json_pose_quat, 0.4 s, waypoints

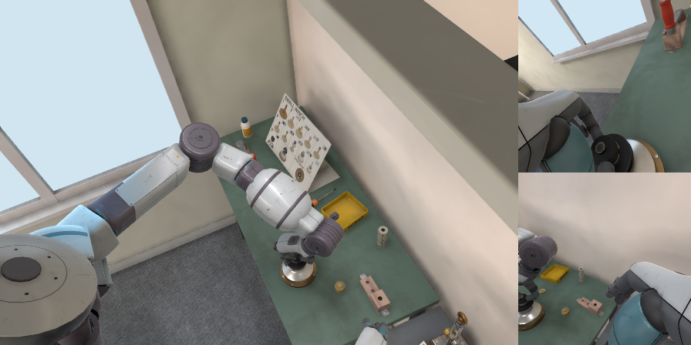R 595 -194 317, -12 45 -88, 97 26 0, 119, tips 21 -14 152, 30 130 154, 6 130 155. L 619 181 104, 0 0 -100, 71 -70 0, 19, tips 25 -31 133, 25 -84 135, 9 -56 78. Camera 399 -511 1438, 15 62 -77, 90 -40 -15
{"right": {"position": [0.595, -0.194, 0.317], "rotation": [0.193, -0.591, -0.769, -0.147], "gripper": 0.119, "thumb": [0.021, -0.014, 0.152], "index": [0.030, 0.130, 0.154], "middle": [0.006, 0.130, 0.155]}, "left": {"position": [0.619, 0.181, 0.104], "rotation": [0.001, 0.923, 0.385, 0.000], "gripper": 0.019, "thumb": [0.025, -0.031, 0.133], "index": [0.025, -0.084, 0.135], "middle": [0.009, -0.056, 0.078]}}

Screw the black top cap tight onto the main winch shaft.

{"right": {"position": [0.595, -0.194, 0.316]}, "left": {"position": [0.621, 0.183, 0.106], "rotation": [0.001, 0.923, 0.386, 0.001], "thumb": [0.025, -0.030, 0.133], "index": [0.025, -0.084, 0.136], "middle": [0.009, -0.056, 0.079]}}
